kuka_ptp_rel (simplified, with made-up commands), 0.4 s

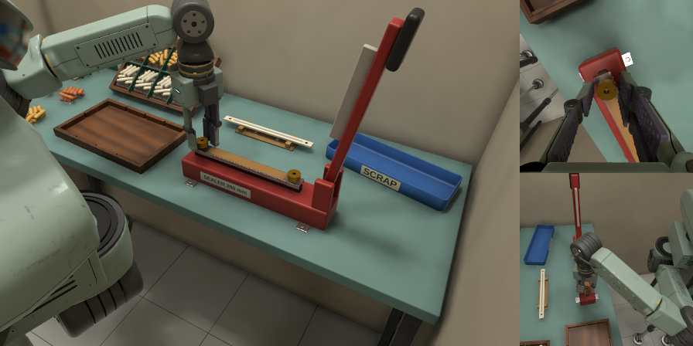R joints -92 108 63 115 61 104 -117, 555 184 94, 0 0 -100, 100 -8 0, 32. Torso joints 487. Base. Camera 157 -396 577, 54 55 -64, 73 -68 3

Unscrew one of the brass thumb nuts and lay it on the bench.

PTP_REL {A1 -0.05, A2 0.36, A3 -0.03, A4 -0.09, A5 -0.19, A6 -0.10, A7 47.59}
SET_torso({t1 -1.2})
